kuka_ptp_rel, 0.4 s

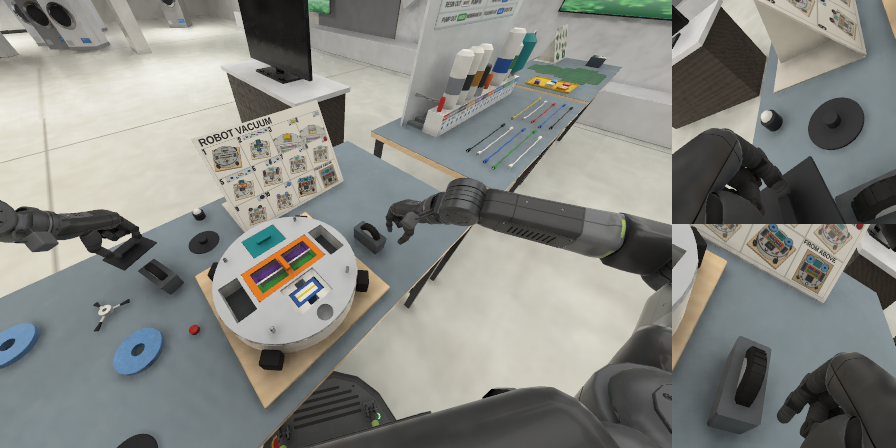R joints 72 72 -81 121 57 -52 44, 442 -259 899, -2 6 -100, 96 26 0, 19, tips 15 23 124, 15 70 126, 7 44 74, -10 40 66, -22 39 60. L joints 95 73 -103 86 108 -46 -29, 511 422 924, 0 1 -100, -84 54 0, 21, tips 15 -22 124, 15 -71 125, 7 -44 66, -9 -40 59, -21 -40 53. Torso joints 290. Base. Head -11 46. Camera 91 -15 1378, 65 -14 -75, -20 -98 1

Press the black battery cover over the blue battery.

R: PTP_REL {A1 -0.27, A2 -0.10, A3 -0.18, A4 -0.19, A5 -0.30, A6 0.29, A7 0.08}
R: GRIP(19.2)
L: PTP_REL {A1 0.30, A2 1.10, A3 2.66, A4 18.15, A5 -10.96, A6 -1.03, A7 15.91}
L: GRIP(6.3)
L: SET_middle({middle_x 0.0, middle_y -1.1, middle_z -2.4})
L: SET_ring({ring_x -0.9, ring_y -1.6, ring_z -1.9})
L: SET_little({little_x -0.3, little_y -0.8, little_z -1.1})
SET_torso({t1 2.1})
